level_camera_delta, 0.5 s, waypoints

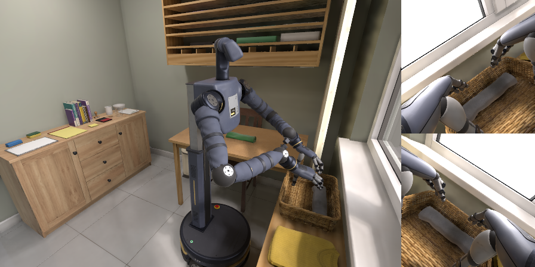R 496 624 817, 23 97 11, 93 -19 -32, 96, tips 15 -9 124, 21 103 125, 4 103 126, -13 104 121, -28 101 104. L 563 625 938, 3 97 -25, -76 19 62, 96, tips 15 10 124, 21 -102 125, 4 -103 125, -13 -103 122, -28 -101 104. Base. Camera 788, -1 39 92, 100 3 0

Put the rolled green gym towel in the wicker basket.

R432476538508500513500t500500501i500499500m500500500r500500500l500502500 L432475537507501513500t500500501i500499500m500500500r500500500l500499499 B500500500
